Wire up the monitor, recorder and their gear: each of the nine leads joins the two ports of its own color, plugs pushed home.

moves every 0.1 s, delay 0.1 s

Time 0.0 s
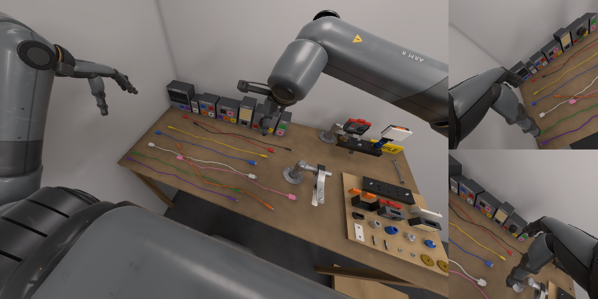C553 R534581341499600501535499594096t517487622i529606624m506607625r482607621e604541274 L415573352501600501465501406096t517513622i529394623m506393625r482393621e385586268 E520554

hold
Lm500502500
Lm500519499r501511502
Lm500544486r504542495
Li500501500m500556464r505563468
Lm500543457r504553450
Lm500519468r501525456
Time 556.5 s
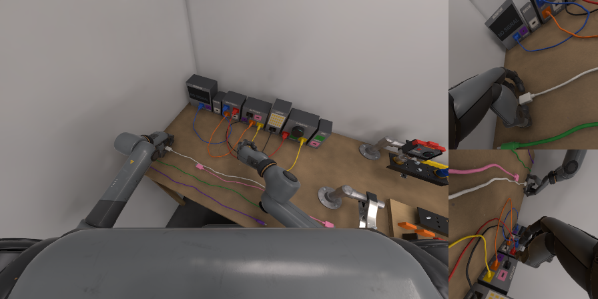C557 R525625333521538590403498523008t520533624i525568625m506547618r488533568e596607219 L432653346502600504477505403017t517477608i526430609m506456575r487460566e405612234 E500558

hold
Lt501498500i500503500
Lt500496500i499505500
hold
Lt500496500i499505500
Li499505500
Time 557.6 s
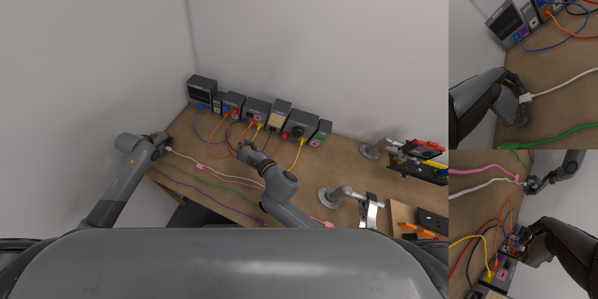C557 R525625333521538590403498523008t520533624i525568625m506547618r488533568e596607219 L432653346502600504477505403007t517472607i525440609m506456575r487460566e405612234 E500558

L500501500
Lt501497500i500504499m500500497r500500497
Lt500497500m500500497r500500497
Lm500500497
Lm500500497r500500497
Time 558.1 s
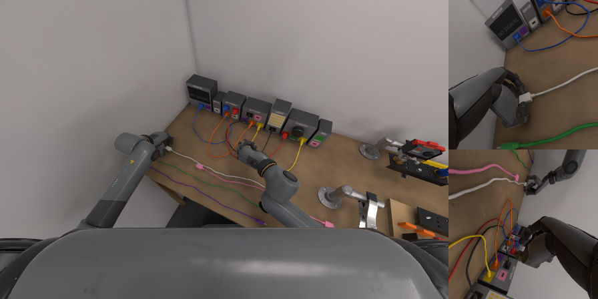C557 R525625333521538590403498523008t520533624i525568625m506547618r488533568e596607219 L432653346502600504477505403006t517471607i525440609m506456570r487460562e405612234 E500558

Lm500500497
hold
Lm500500497r500499498
hold
Rt505491500i501507500m500494494
Rm500488490
Rm500488490
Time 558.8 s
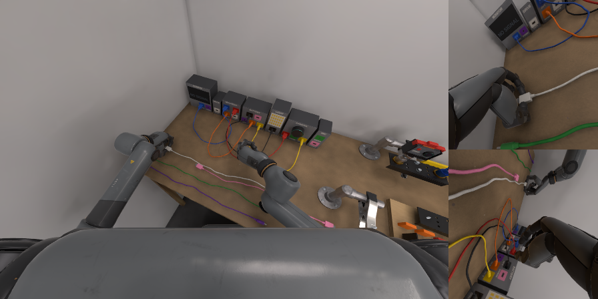C557 R525625333521538590403498523009t521532624i526569625m506546617r488533568e596607219 L432653346502600504477505403006t517471607i525440609m506456565r487459558e405612234 E500558

Rm500489489
Rm500494491
Rm500496493
Rm500499494
Rm500499495
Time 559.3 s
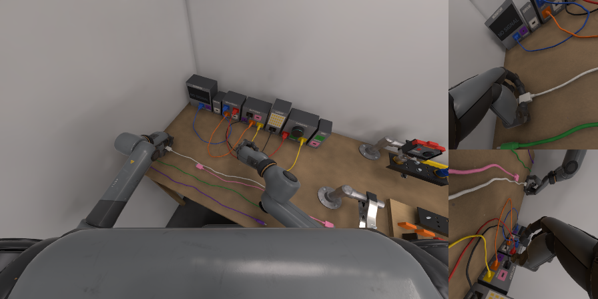C557 R525625333521538590403498523012t525524624i526575625m506531601r488533568e596607219 L432653346502600504477505403006t517471607i525440609m506456565r487459558e405612234 E500558

Rm500500495
Rm500500495
Rm500500495
Rm500500495
Rm500501495
Rm500501495
Rm500501495e512494510
Rm500501495e523487522
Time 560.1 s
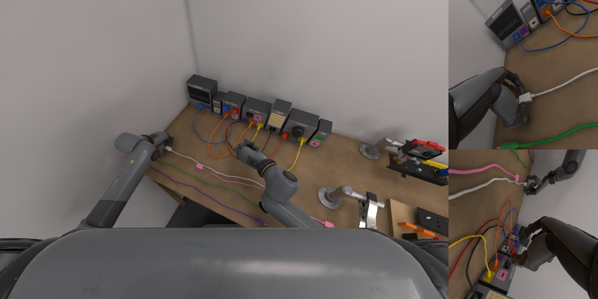C557 R525625333521538590403498523013t525524624i526575625m506531587r488533568e596607219 L432653346502600504477505403006t517471607i525440609m506456565r487459558e405612234 E500558

Rm500501495e527484527
R500501500499500500500m500502496e526482529
Rm500502496e524479531
R500500500m500502496e523477532
Rm500502497e519477531
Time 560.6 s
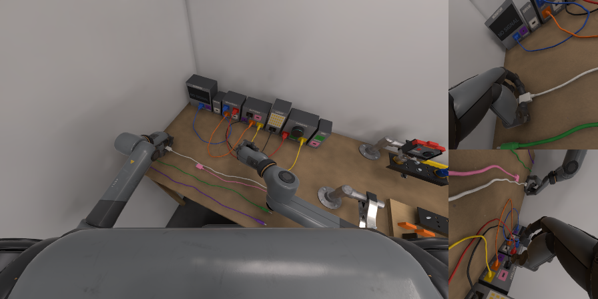C557 R524625333521538590403498523014t525524624i526575625m506533580r488533568e609598233 L432653346502600504477505403006t517471607i525440609m506456565r487459558e405612234 E500558

Rm500501498e511484521
hold
R500501500
R500500500
L500502500
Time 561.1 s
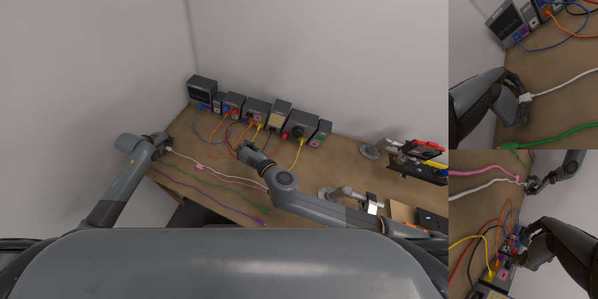C557 R525625333521538590403498523015t525524624i526575625m506535577r488533568e614592242 L432653346502600504477505403006t517471607i525440609m506456565r487459558e405612234 E500558

R499500501 L500499500t501496499i500506497m500499500r500499500
R496499503500499500500 L500492500t501492497i499509495
R492498505500498500500 L502482501500502500500t502490496i499511494
R487497509500497500500 L509470504500505500500m500500499r500499499
R481495513500497499500 L519464509500510500500t502488496i499512494
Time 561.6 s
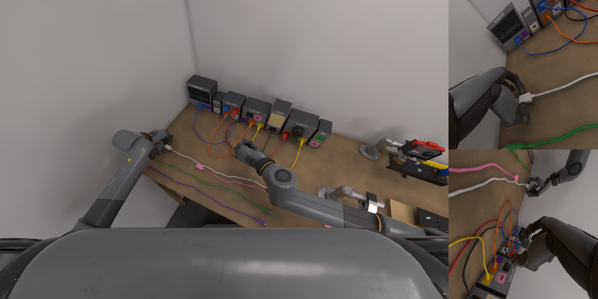C557 R522625335519538590402498521015t525524624i526575625m506535577r488533568e613592243 L432648346502600504475505403006t517471607i525441609m506455565r487458558e404611235 E500558

R475494518500496499500 L533469518500519500500
R471494522500495500500 L544479524500526500500m500500499r500500499
R470495524500494500500 L550484527500528500500
R470497524500494500500 L551487527499528499500
R470500524500494500500 L553489527499529499500
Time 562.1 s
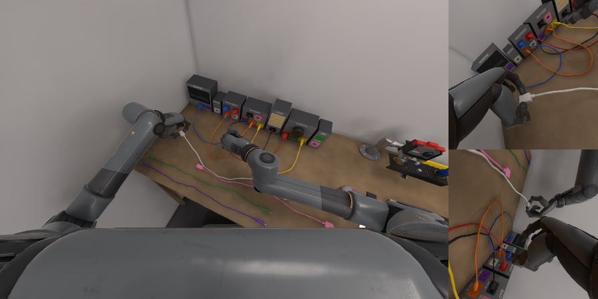C557 R507622346511538592401499513015t525524624i526575625m506535577r488533568e606597258 L454635357503600503438505422005t517470608i525441610m506455564r486457557e401607255 E500558

R472504524500494500500 L553493527500529499500
R476507524500494501500 L553496528500529499500
R480509521500494501500 L550498527500527499500
R486509516500496500500 L543499522501523499500
R492507511500497500500 L532499516501517499500
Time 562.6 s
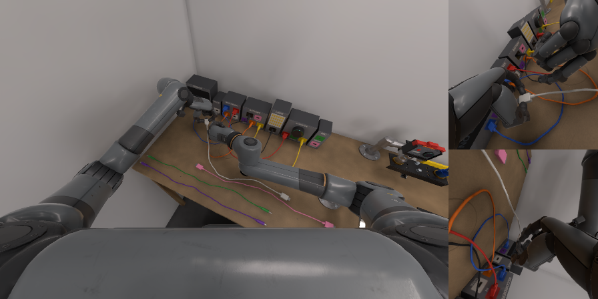C558 R493625359502537593400499502015t525524624i526575625m506535577r488533568e595600272 L483632372505600500407505464005t516470608i525441610m506455564r486457556e414598286 E500558

R496504505 L517499509500509499500
R498501502 L507500503500504500500
hold
L500500500
hold
hold
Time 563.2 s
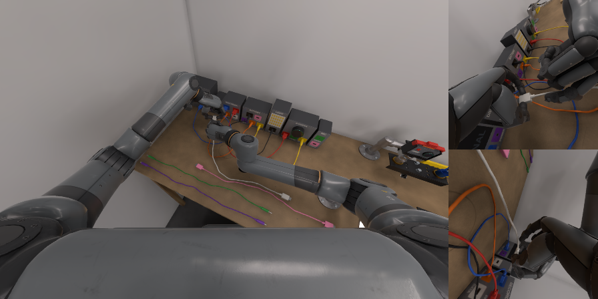C557 R491626361500538593400499500014t525524624i526575625m506535577r488533568e593601274 L490633375505600500403505477005t516470608i525441610m506455564r486457556e422593295 E500558

hold
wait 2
R497500504501501501500e496502503
R495500509502502501500
R494500515502503502500
R494501518502503502500
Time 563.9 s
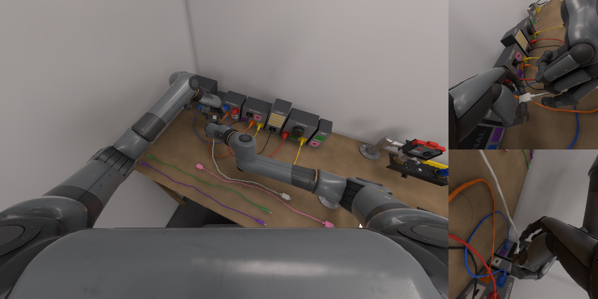C557 R490626364501536593400497502014t525524624i526575625m506535577r488533568e591601275 L490632375505600500403505477005t516470608i525441610m506455564r486457556e422593295 E500558

R497502512
R499500505
hold
R500500500
hold
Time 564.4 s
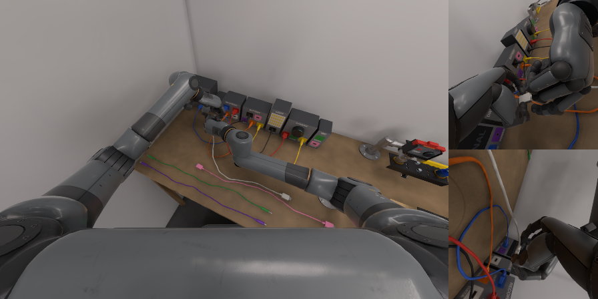C557 R489627369503535594400496504014t525524624i526575625m506535577r488533568e586604276 L490632375505600500403505477005t516470608i525441610m506455564r486457556e422593295 E500558

R500500500
hold
Rt500508500i499492500
Rt501521498i499490500
Ri499484496
Ri499484495
Rt500509498i499485495
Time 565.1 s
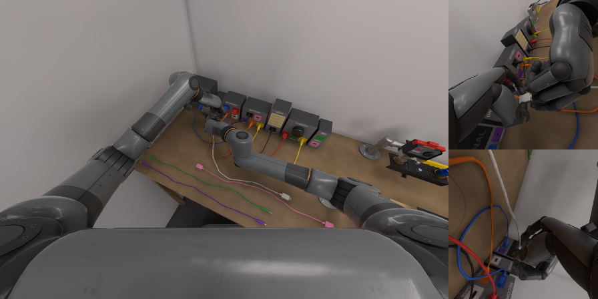C557 R489627369503535594400496504000t525539623i525565624m506535577r488533568e586604276 L490632375505600500403505477005t516470608i525441610m506455564r486457556e422593295 E500558

Rt500511497i499485494
Rt500515494
Rt500518492
Rt500519491 Lt504489495i499513492
Rt501520490
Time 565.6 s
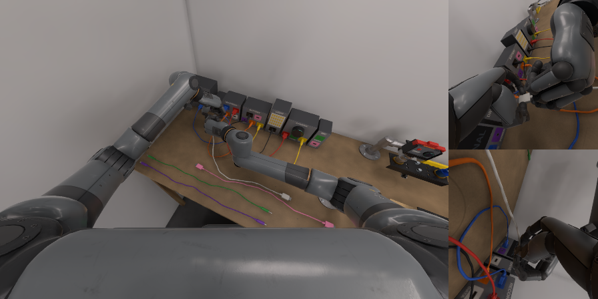C557 R489627368502535594400496504000t525542623i525560623m506535577r488533568e586604276 L490632375505600500403505477005t516470608i525441610m506455564r486457556e422593295 E500558

Rt502521488
hold
hold
hold
hold
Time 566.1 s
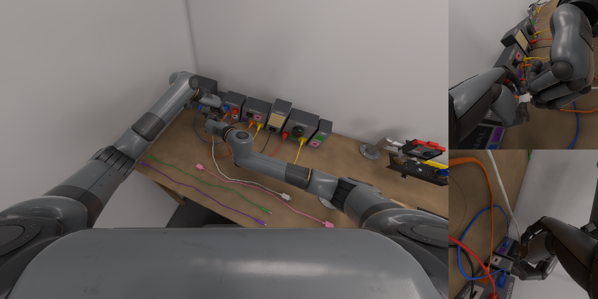C557 R489627368503535594400496504000t525544621i525562623m506535577r488533568e586604276 L490632375505600500403505477005t516470608i525441610m506455564r486457556e422593295 E500558

hold
hold
hold
hold
hold
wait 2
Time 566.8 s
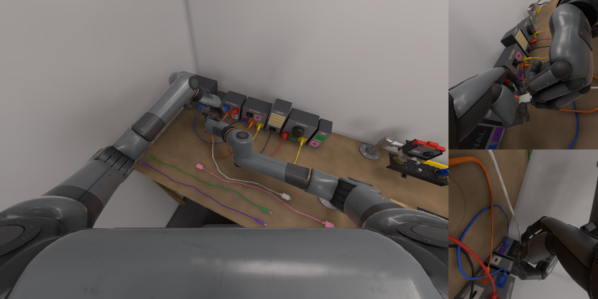C557 R489627368503535594400496504000t525545621i525563623m506535577r488533568e586604276 L489632375505600500403505477006t516471608i525441610m506455564r486457556e422593295 E500558

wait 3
R500499500 L500499500t504491497i499510495
Lt502497499i500503498
R500499500 L500498500t500501500i500499500
R500498500
L500498500t500502500i500498500
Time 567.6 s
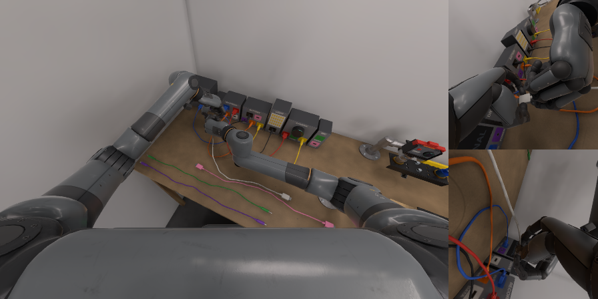C557 R489626368503535594400496504000t525545621i525563623m506535577r488533568e587603276 L489632375505600500403505477007t516472608i525440610m506455564r486457556e422593295 E500558

R500499500 L500497500t500503500i500497500
L500492502t501506500i501492500m500500502r500501502
L497486505t501510499i501488499m500500506r500501505
L485480508t501509500i501488499r500503507
L472476510t501504500i501493500m500500506r500502507
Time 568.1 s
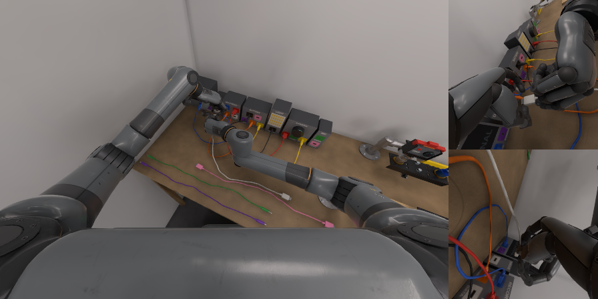C557 R489626368503535594400496504000t525545621i525563623m506535577r488533568e587603277 L488627377505600500403505477020t516480608i526430609m506456567r487458560e422592296 E500558

L468479509i500497500m500500505r500501505
R499500501500501500500 L471486506m500501505r500500503
R496504506500505500500 L482492504
R492509515499511500500 L493497502m500500502r500500501
R487517528499519500500 L497500501500500500500
